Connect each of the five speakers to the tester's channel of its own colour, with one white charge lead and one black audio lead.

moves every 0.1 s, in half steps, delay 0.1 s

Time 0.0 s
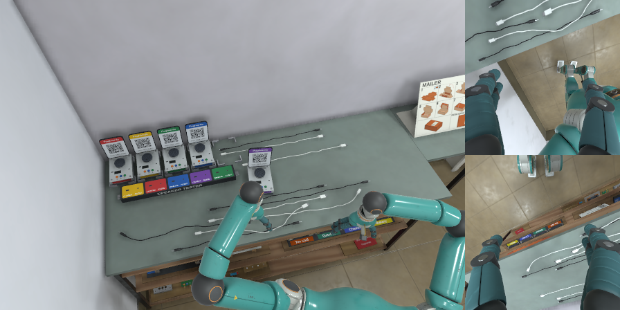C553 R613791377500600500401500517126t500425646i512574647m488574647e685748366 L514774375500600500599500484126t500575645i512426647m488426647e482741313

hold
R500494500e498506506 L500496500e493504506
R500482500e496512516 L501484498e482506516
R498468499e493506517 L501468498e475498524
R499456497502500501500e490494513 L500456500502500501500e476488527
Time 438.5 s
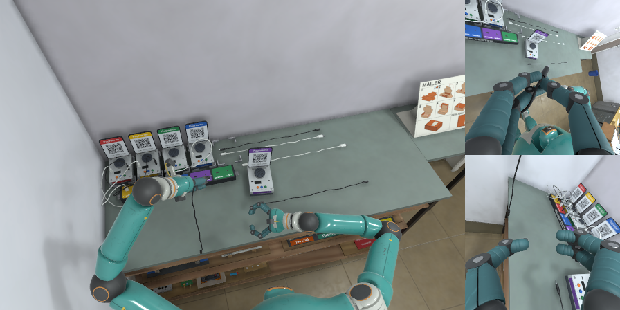C553 R512794390410536522503453588038t500472629i512527630m488527630e637790373 L471712384550567556581442496000t500504645i512491647m488499645e415729310

R443480463475502527500 L448408487514496496500
R443480465475502527500 L454408487514498496500
R443482467475500527500 L460404487516498496500e520460499
R441482468475498525500 L468400489516496496500
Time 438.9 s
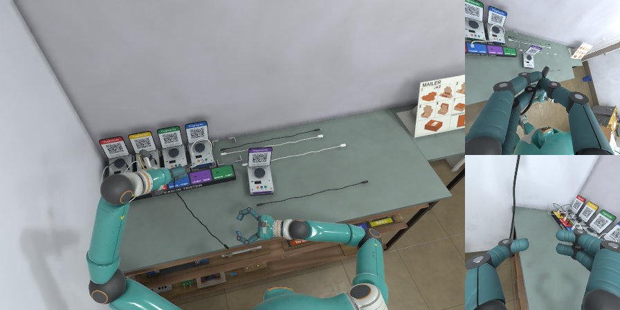C553 R501790383404523519511469595038t500472629i512527630m488527630e627802372 L461694381551560562580440492000t500504645i512491647m488499645e417724310

R439482468475498525500 L474398489516496496500
R437484472475496525500 L480396491516496494500
R437488476475496523500 L486400492514496496500
R444492483484496516500 L494418494512498498500
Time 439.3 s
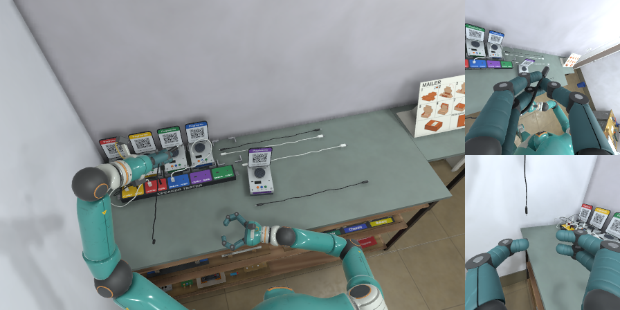C553 R487786376401507514513490599038t500472629i512527630m488527630e611815367 L455672379551550570578439486000t500504645i512491647m488499645e425712312

R456494491492498508500 L500440496508498498500
R474496497496500504500 L500468500504498498500
hold
R500502500500500500500
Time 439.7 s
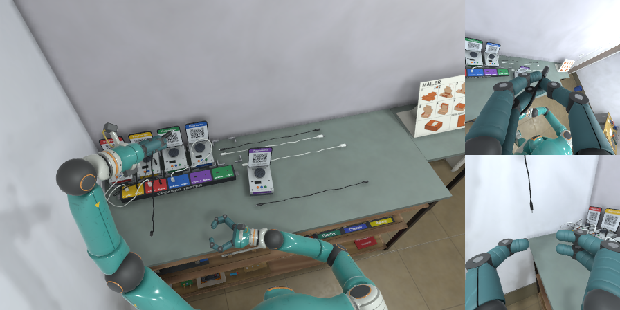C553 R478784374401500512512500599038t500472629i512527630m488527630e601820364 L454658378551544573577439483000t500504645i512491647m488499645e434702312

L500500500502498500500
hold
hold
hold
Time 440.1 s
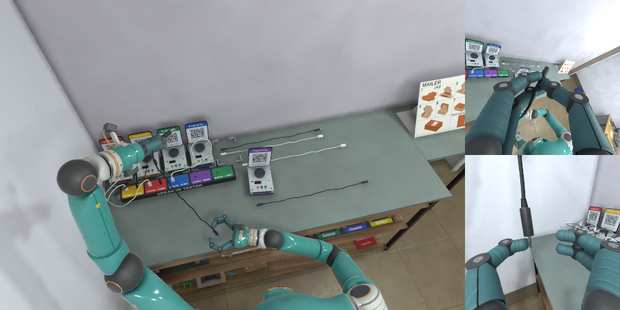C553 R478784374401500512512500599038t500472629i512527630m488527630e601820363 L454658378551544574577439483000t500504645i512491647m488499645e433703312

hold
hold
hold
hold
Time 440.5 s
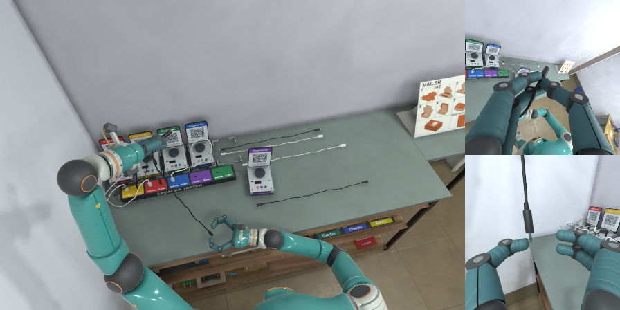C553 R478784374401500512512500599038t500472629i512527630m488527630e601820363 L454658378551544574577439483000t500504645i512491647m488499645e433703312

hold
hold
hold
hold
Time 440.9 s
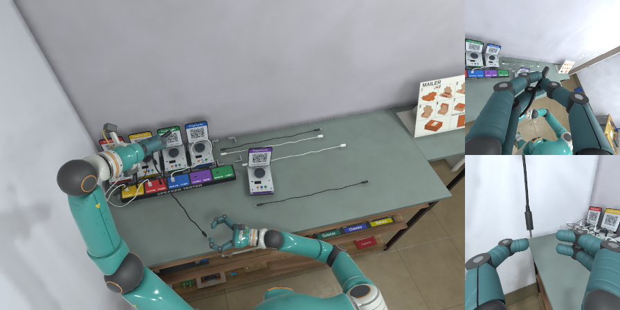C553 R478784374401500512512500599038t500472629i512527630m488527630e601820363 L454658378551544574577439483000t500504645i512491647m488499645e433703312

hold
hold
hold
hold
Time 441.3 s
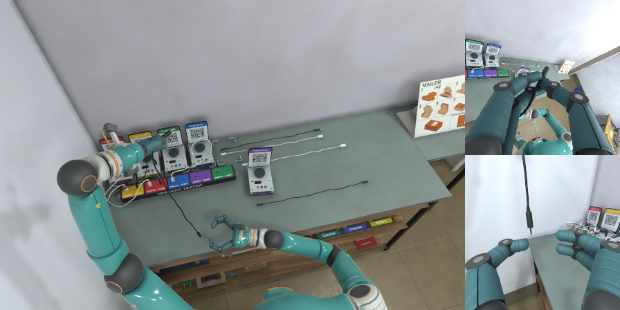C553 R478784374401500512512500599038t500472629i512527630m488527630e601820363 L454658378551544574577439483000t500504645i512491647m488499645e433703312

hold
hold
hold
hold
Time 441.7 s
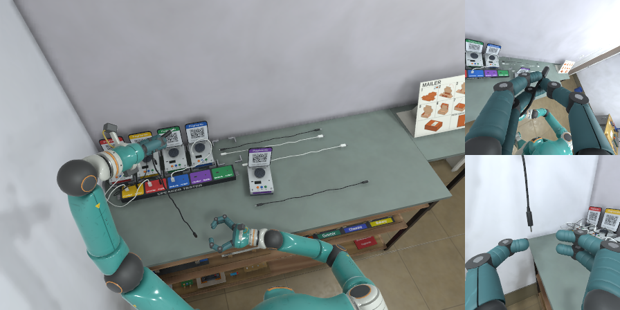C553 R478784374401500512512500599038t500472629i512527630m488527630e601820363 L454658378551544574577439483000t500504645i512491647m488499645e433703312

hold
hold
hold
hold
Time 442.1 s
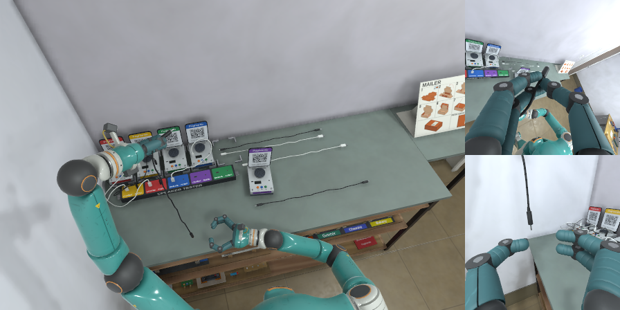C553 R478784374401500512512500599038t500472629i512527630m488527630e601820363 L454658378551544574577439483000t500504645i512491647m488499645e433703312

hold
hold
hold
hold
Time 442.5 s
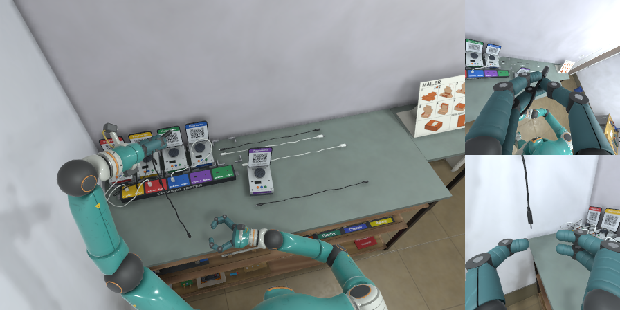C553 R478784374401500512512500599038t500472629i512527630m488527630e601820363 L454658378551544574577439483000t500504645i512491647m488499645e433703312

hold
hold
hold
hold
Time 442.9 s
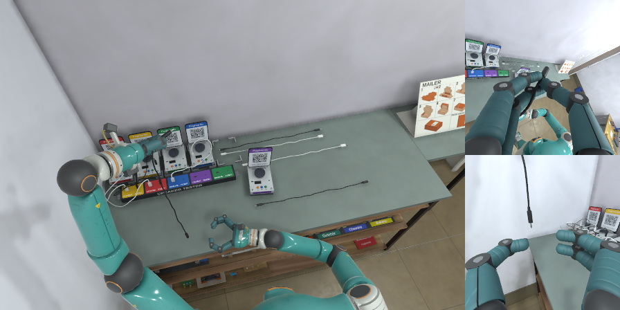C553 R478784374401500512512500599038t500472629i512527630m488527630e601820363 L454658378551544574577439483000t500504645i512491647m488499645e433703312

hold
hold
hold
hold
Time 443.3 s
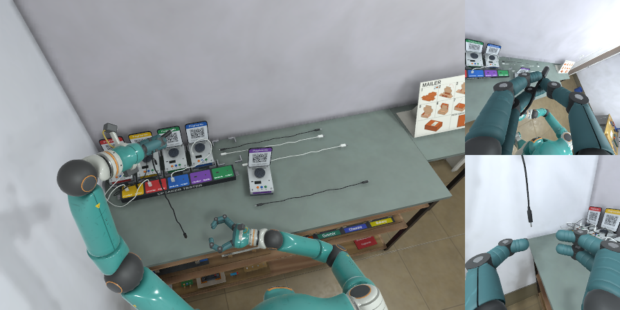C553 R478784374401500512512500599038t500472629i512527630m488527630e601820363 L454658378551544574577439483000t500504645i512491647m488499645e433703312

hold
hold
hold
hold
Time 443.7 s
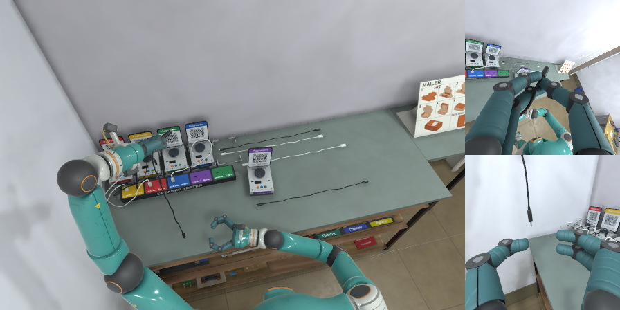C553 R478784374401500512512500599038t500472629i512527630m488527630e601820363 L454658378551544574577439483000t500504645i512491647m488499645e433703312

hold
hold
R468492491
R436484480
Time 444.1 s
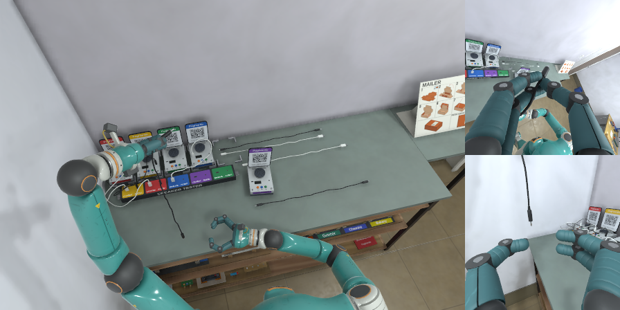C553 R478784374401500512512500599038t500472629i512527630m488527630e601820363 L454658378551544574577439483000t500504645i512491647m488499645e433703312

R423482474502500498500
R429484476
R458490485
hold
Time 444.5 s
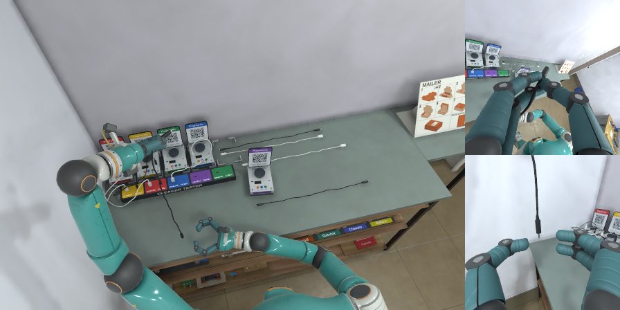C553 R462781369401501511511499599038t500472629i512527630m488527630e584820362 L454658378551544574577439483000t500504645i512491647m488499645e433703312

hold
hold
hold
hold
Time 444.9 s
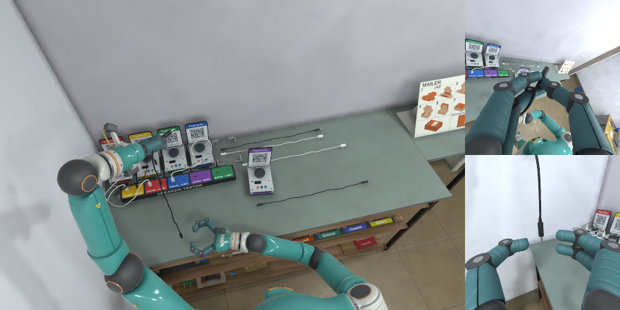C553 R461780369401501512512499599038t500472629i512527630m488527630e582820362 L454658378551544574577439483000t500504645i512491647m488499645e433703312

hold
R500500500
hold
hold
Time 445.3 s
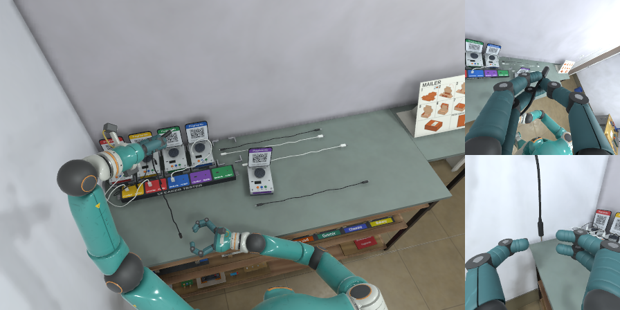C553 R461780369401501512512499599038t500472629i512527630m488527630e582820361 L454658378551544574577439483000t500504645i512491647m488499645e433703312

R488500500500500502500t500505500i500495500m500495500
R476500499500500504500
R470500499
R468500503t500503500i500497500m500496500
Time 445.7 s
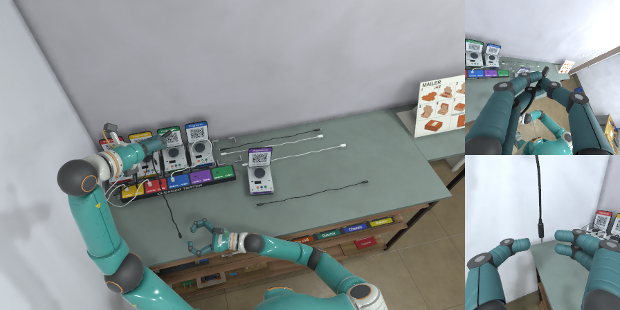C553 R459780369401499512512500599032t500475629i512524630m488524630e580820361 L454658378551544574577439483000t500504645i512491647m488499645e433703312

R472500503
R478500503t500498500i500499500m500499500
R488498502t500500499i500498499m500498499
R496500500t500499500i500499500m500499500
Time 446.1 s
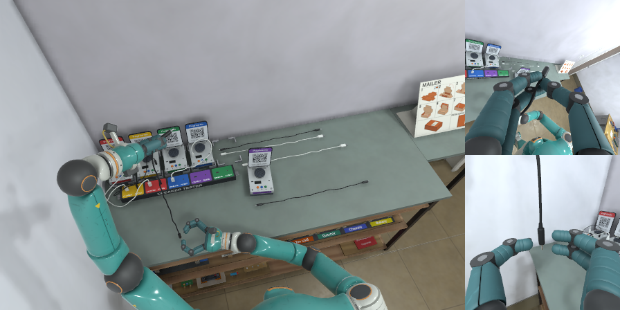C553 R452780369401499511511500599027t500477629i512521630m488521630e575818360 L454658378551544574577439483000t500504645i512491647m488499645e433703312

Rt500502499i500498499m500498499
Rt500501500i500500501m500500501
Rt500502501
Rt500501501
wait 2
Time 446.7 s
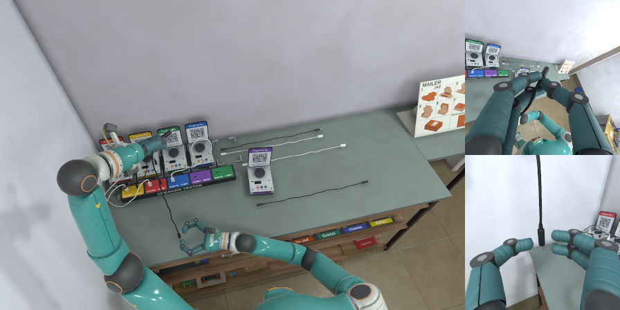C553 R452780369401499512512500599025t500478630i512520631m488520631e575818360 L454658378551544574577439483000t500504645i512491647m488499645e433703312

R496500500
R490500502500500502500
hold
hold
hold
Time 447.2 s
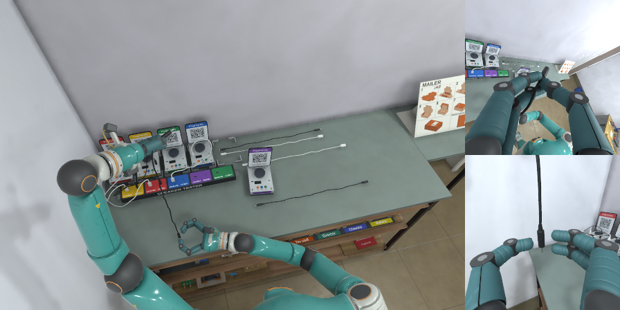C553 R451780369401498512512500599025t500478630i512520631m488520631e574818360 L454658378551544574577439483000t500504645i512491647m488499645e433703312

hold
hold
hold
hold
R490502498
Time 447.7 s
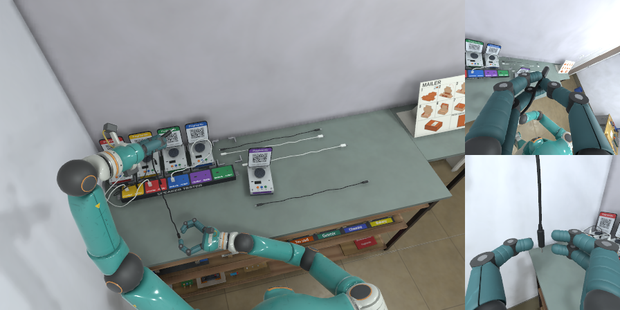C553 R451780369401498512512500599025t500478630i512520631m488520631e574818360 L454658378551544574577439483000t500504645i512491647m488499645e433703312

R484502498t500504500i500496500m500495500
R488500498t500505500i500495500
Rt500505500i500495500m500495500
Rt500504500i500495500m500495500
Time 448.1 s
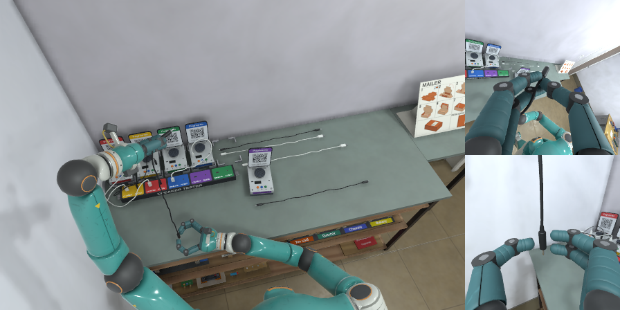C553 R448781369401498512512500599020t500481630i512518631m488518631e572817359 L454658378551544574577439483000t500504645i512491647m488499645e433703312

Rt500503500i500495500m500495500
Rt500503500i500495500m500495500
Rt500503500i500495500m500495500
Rt500504500i500495500m500495500
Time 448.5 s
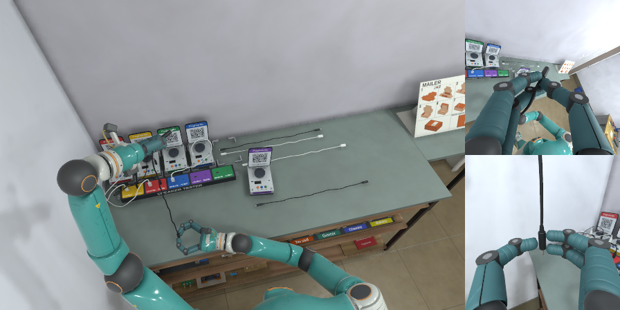C553 R448781369401498512512500599009t500485630i512512631m488512631e572817359 L454658378551544574577439483000t500504645i512491647m488499645e433703312

Rt500499500i500495500m500494500
Rt500501499i500499499m500499499
Rt500503497i500498498m500498498
Rt500507496i500498497m500498497
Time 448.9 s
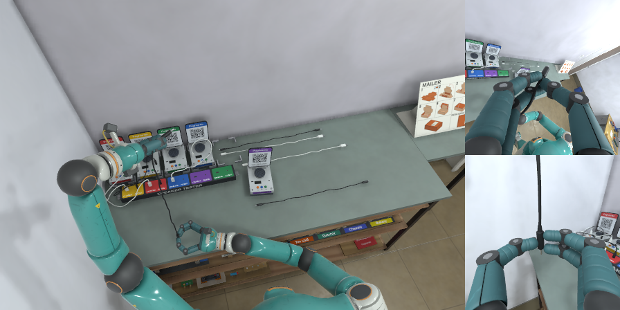C553 R448781369401498512512500599007t500485631i512509632m488508632e572817359 L454658378551544574577439483000t500504645i512491647m488499645e433703312

R500498500t500506496
R500482500t500506497i500496498m500496498
R500466500
R500474500m500495498
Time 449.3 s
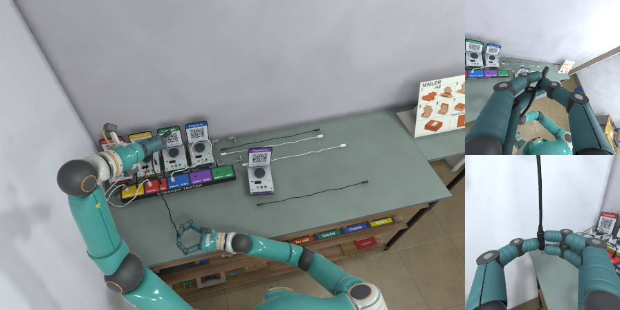C553 R448779369401498512512500599006t500487629i512510630m488509631e571817360 L454658378551544574577439483000t500504645i512491647m488499645e433703312

hold
L500500500
hold
hold
B501500499
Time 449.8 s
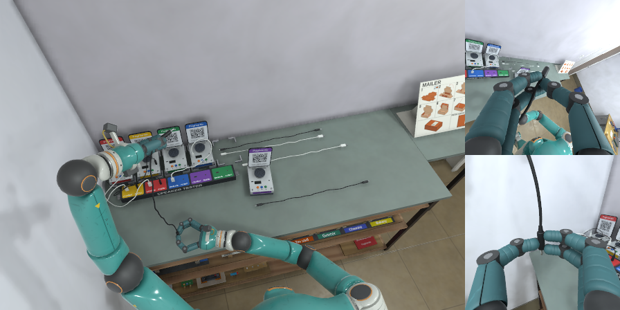C553 R448776369401498512512500599005t500487629i512509630m488509631e570815361 L454658378551544574577439483000t500504645i512491647m488499645e433703312

B508501491
B520502476
B534503460
B545503447
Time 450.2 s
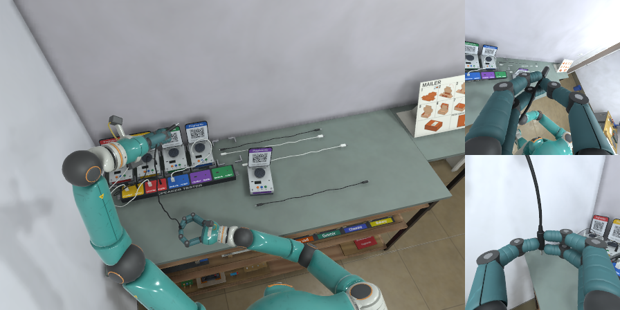C553 R452775382402498518518499598005t500487629i512509630m488509631e573815366 L459657390555543571576439478000t500504645i512491647m488499645e433703327

B553504438
B556504433
B555503433
B551503439
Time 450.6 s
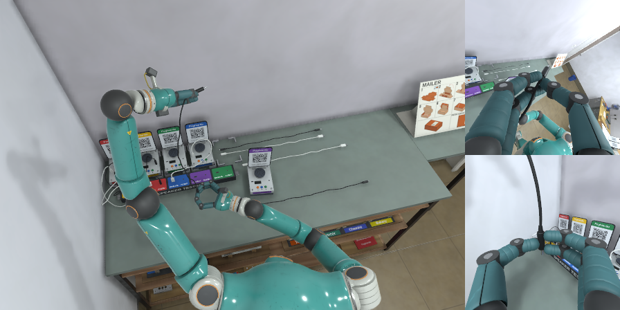C553 R468776423407498537537500593005t500487629i512509630m488509631e584815382 L476658430568544558570439464000t500504645i512491647m488499645e439703371

B543503448
B531502462
R499496492500500500500 B518501478
hold
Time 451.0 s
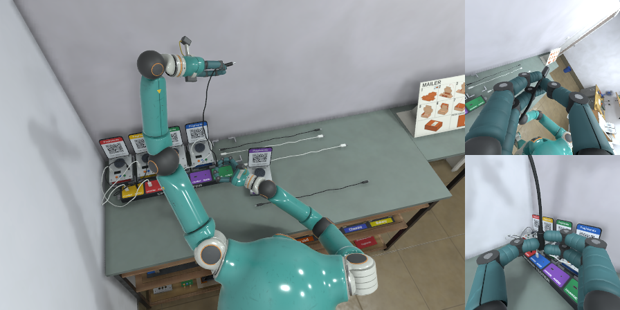C553 R482776445412498548548500588005t500487629i512509630m488509631e592815390 L491658452575544550565439456000t500504645i512491647m488499645e446703395

hold
hold
hold
hold
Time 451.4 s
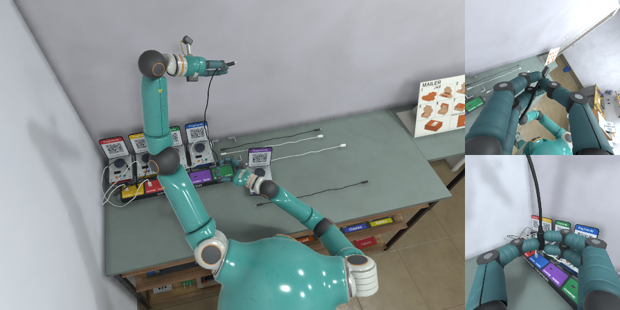C553 R482776444412498548548500588005t500487629i512509630m488509631e592815391 L491658450575544550565439455000t500504645i512491647m488499645e447703397

hold
hold
hold
hold
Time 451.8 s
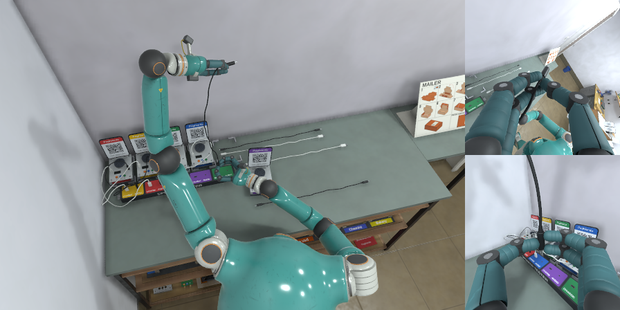C553 R483776444412498548548500588005t500487629i512509630m488509631e592815391 L491658451575544550565439455000t500504645i512491647m488499645e447703397

hold
hold
hold
R505500509501500497500 L497526503
R512502519502500495500 L492556507
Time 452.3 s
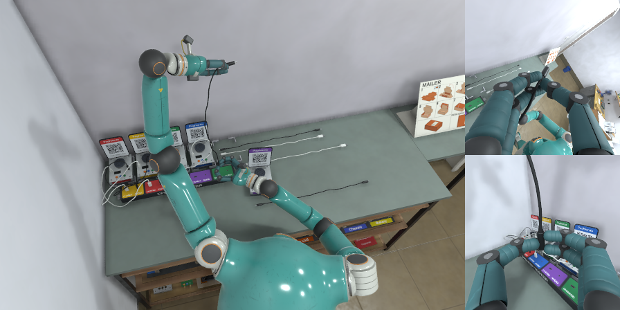C553 R483776444412498548548500588005t500487629i512509630m488509631e592815391 L492658451575544550565439455000t500504645i512491647m488499645e447703397

R510504522503502490500t500504499i500495498m500495497 L485582516502500506500
R506506517506504487500 L484594521503502514500
R508506514509504484500 L486598525503504525500
R509506514508504482500 L487598527504506533500
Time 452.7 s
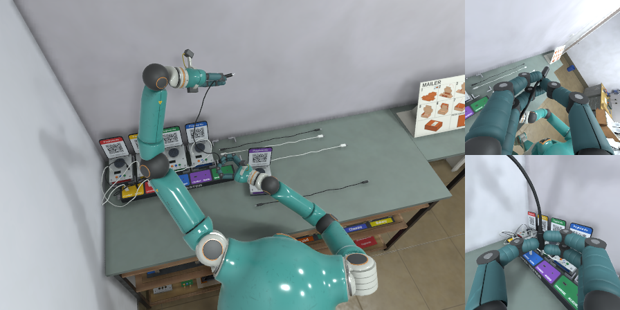C553 R485777448413503549549494587005t500486630i512509631m488509631e595812394 L489674454572547550568443455000t500504645i512491647m488499645e435716400

R509508514507502480500 L486598531505506536500
R507510512508502482500 L484600532505506536500
R507510512508502482500 L482600532503508537500
R504512509508502482500t500506497 L485598534503510535500
